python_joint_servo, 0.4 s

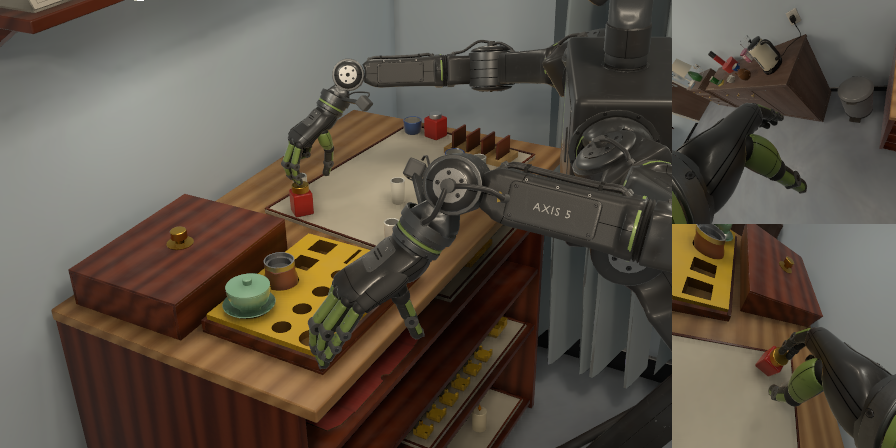R joints 60 52 -57 65 91 -58 -36, 596 -358 891, 1 1 -100, 79 61 2, 52, tips 15 14 124, 24 81 126, 6 81 126, -10 40 66, -22 39 59. L joints 60 113 -47 122 84 -67 41, 341 488 1097, 0 0 -100, -92 -38 0, 96, tips 15 12 123, 21 -106 124, 4 -106 125, -13 -107 122, -28 -104 102. Torso joints 424. Base. Camera 185 1368 1750, 18 -86 -49, -98 -18 -6
right.servo_j([1.042, 0.903, -0.989, 1.134, 1.590, -1.006, -0.629])
right.gripper.move(0.052)
right.move_thumb(0.015, 0.014, 0.124)
right.move_index(0.024, 0.081, 0.126)
right.move_middle(0.006, 0.081, 0.126)
right.move_ring(-0.010, 0.040, 0.066)
right.move_little(-0.022, 0.039, 0.059)
left.servo_j([1.052, 1.967, -0.825, 2.134, 1.467, -1.173, 0.711])
left.gripper.move(0.096)
left.move_thumb(0.015, 0.012, 0.123)
left.move_index(0.021, -0.106, 0.124)
left.move_middle(0.004, -0.106, 0.125)
left.move_ring(-0.013, -0.107, 0.122)
left.move_little(-0.028, -0.104, 0.102)
torso.move(0.424)
base.move(0.000, 0.000, 0.000)

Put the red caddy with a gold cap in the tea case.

right.servo_j([1.106, 0.810, -1.001, 1.040, 1.549, -1.038, -0.619])
right.gripper.move(0.051)
right.move_index(0.023, 0.079, 0.126)
right.move_middle(0.006, 0.080, 0.125)
right.move_little(-0.021, 0.039, 0.059)
